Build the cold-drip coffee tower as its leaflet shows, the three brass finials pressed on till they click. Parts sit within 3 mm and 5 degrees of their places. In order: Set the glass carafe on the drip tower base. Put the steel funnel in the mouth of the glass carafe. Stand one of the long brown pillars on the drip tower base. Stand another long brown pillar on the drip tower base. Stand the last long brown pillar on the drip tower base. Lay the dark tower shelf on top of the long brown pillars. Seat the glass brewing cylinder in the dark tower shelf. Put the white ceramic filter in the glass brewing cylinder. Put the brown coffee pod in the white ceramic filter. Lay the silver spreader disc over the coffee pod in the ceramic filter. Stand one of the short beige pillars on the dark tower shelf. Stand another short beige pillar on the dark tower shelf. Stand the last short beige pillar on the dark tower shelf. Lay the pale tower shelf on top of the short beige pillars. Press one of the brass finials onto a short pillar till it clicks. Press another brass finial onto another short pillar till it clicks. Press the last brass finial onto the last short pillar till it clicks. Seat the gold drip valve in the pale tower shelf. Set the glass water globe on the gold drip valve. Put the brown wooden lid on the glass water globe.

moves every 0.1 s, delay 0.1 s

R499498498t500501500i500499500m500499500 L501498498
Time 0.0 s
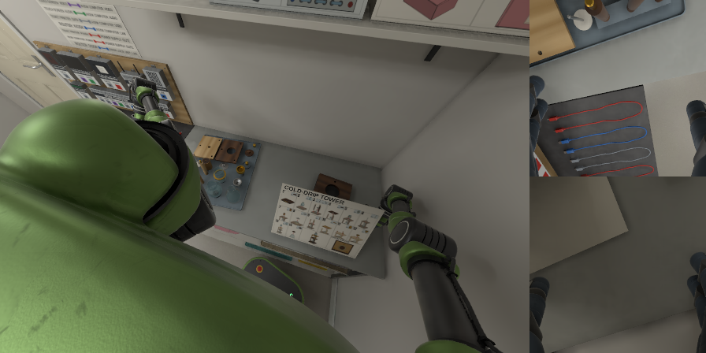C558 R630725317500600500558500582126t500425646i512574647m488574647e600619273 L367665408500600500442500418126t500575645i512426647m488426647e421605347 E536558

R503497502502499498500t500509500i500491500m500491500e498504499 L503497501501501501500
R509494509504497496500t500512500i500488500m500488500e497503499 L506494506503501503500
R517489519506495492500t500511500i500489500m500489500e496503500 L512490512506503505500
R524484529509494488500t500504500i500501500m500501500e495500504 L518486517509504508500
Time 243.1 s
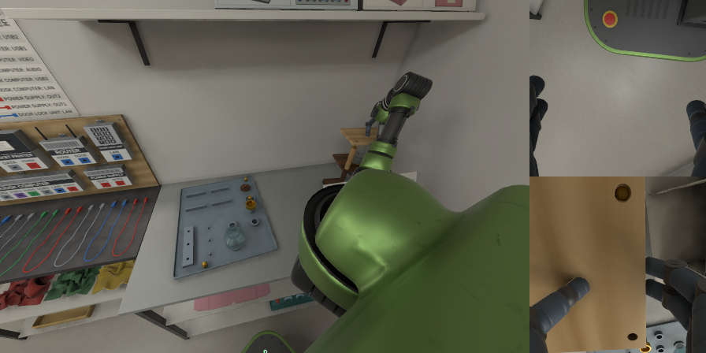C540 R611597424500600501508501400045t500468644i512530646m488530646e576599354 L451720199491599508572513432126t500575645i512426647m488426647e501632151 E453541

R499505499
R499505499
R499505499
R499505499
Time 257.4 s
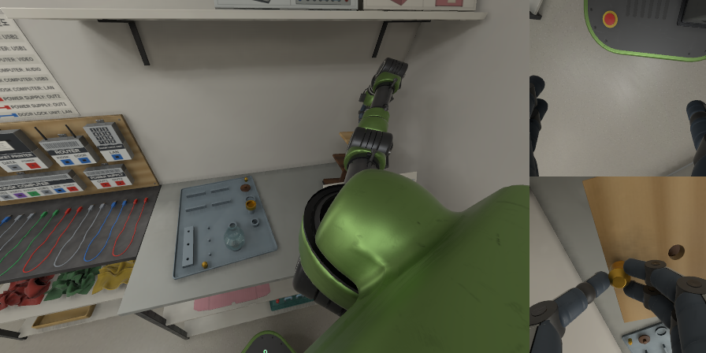C540 R609590449501600498494498400011t500485645i512514646m488512646e570569363 L451720199491599508572513432126t500575645i512426647m488426647e502632151 E453541

hold
hold
hold
R498498498
hold
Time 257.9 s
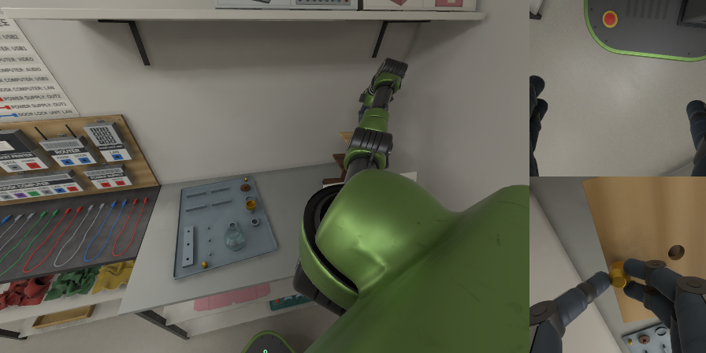C540 R609590450501600498494498400011t500485645i512514646m488512646e570569364 L451720199491599508572513432126t500575645i512426647m488426647e502632151 E453541

R498499498
R499499499500501500500
hold
R499499499
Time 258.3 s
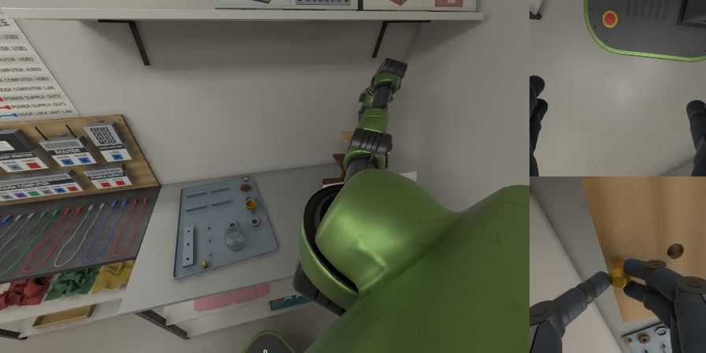C540 R609590450501600498493498400011t500485645i512514646m488512646e570569364 L451720199491599508572513432126t500575645i512426647m488426647e502632151 E453541

hold
R499500498501500500500
R499501497503500500500
R499502497
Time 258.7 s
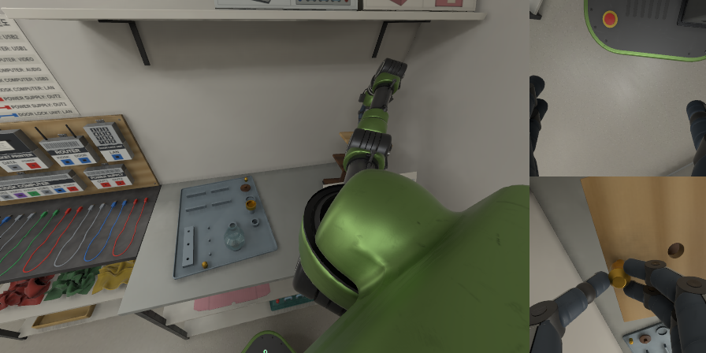C540 R609591449501600499493499400011t500485645i512514646m488512646e570572364 L451720199491599508572513432126t500575645i512426647m488426647e502632151 E453541

R499502497
R498503498
R499503498
R499503499
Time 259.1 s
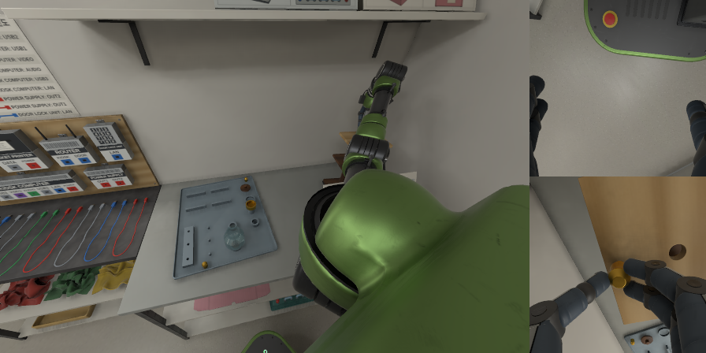C540 R609592449501600501493501400011t500485645i512514646m488512646e570575363 L451720199491599508572513432126t500575645i512426647m488426647e502632151 E453541

R499503499
R499503499
R499504499
R499503499
